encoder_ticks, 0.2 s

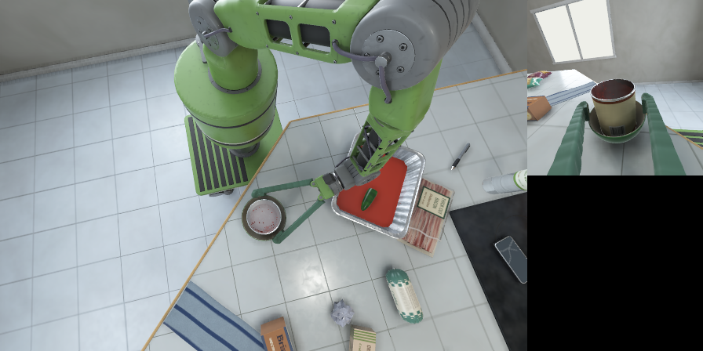R joints 55 58 108 116 -79 167, 62 -475 94, -94 -20 -29, -21 98 0, 134. Torso joints 96. Camera 51 -498 769, 5 22 -97, 97 -23 0
2670,2711,3280,3371,1152,3950,134,96

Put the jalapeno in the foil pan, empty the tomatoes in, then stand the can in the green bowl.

2670,2711,3279,3371,1152,3950,134,96
